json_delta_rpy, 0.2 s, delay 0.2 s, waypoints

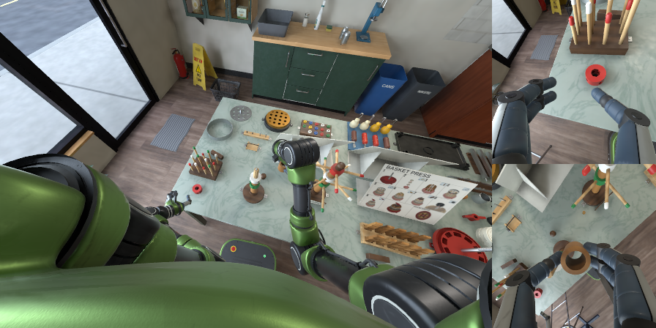R 464 -70 421, 18 -18 -97, -70 -71 0, 29, tips 0 -23 144, 12 22 146, -12 25 146. L 326 429 130, 71 23 -66, 7 -96 -26, 52, tips 0 35 145, 12 -34 147, -12 -34 146. Base. Camera 98 17 1009, 49 10 -86, 20 -98 0

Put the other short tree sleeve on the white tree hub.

{"right": {"position": {"x": 0.0, "y": -1.3, "z": -0.1}, "rotation": {"roll": -0.4, "pitch": 0.6, "yaw": 0.0}, "grip": 0.12, "thumb": {"thumb_x": 0.0, "thumb_y": 24.0, "thumb_z": -9.0}, "index": {"index_x": 0.0, "index_y": -21.7, "index_z": -8.4}, "middle": {"middle_x": 0.0, "middle_y": -24.7, "middle_z": -9.8}}, "left": {"position": {"x": 0.1, "y": -1.0, "z": 0.4}, "rotation": {"roll": 0.1, "pitch": 0.0, "yaw": 0.0}, "thumb": {"thumb_x": 0.0, "thumb_y": -0.8, "thumb_z": 0.3}, "index": {"index_x": 0.0, "index_y": 0.1, "index_z": 0.1}, "middle": {"middle_x": 0.0, "middle_y": -0.3, "middle_z": 0.0}}, "base": {"forward": -0.7, "left": 70.2, "turn_left": 0.0}}
